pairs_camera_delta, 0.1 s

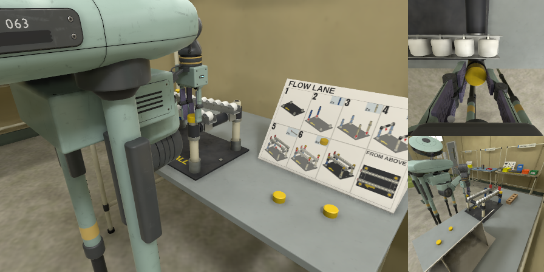R -33 -64 813, 2 91 42, 70 28 -66, 33. Base. Camera 485, -2 -91 -42

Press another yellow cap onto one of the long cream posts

position x=+0 y=+3 z=+1 rotation rx=+0.1 ry=+0.0 rz=+0.0 grip=+22
